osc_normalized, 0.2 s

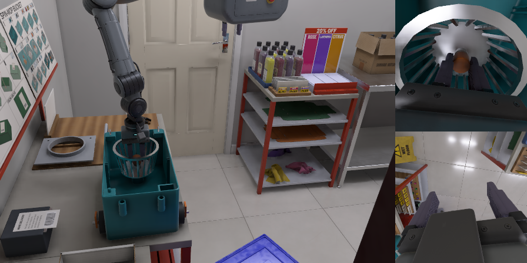R 502 -329 343, 0 0 -100, 0 -100 0, 94. L -149 543 109, -1 0 -100, 32 95 0, 30. Base. Camera -1148 916 795, 74 -47 -48, -51 -86 4

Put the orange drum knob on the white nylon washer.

[0.000, 0.000, 0.000, 0.000, 0.000, 0.000, -1.00, 0.000, 0.000, 0.000, -0.006, -0.002, -0.160, 0.59, 0.000, 0.000, 0.000]
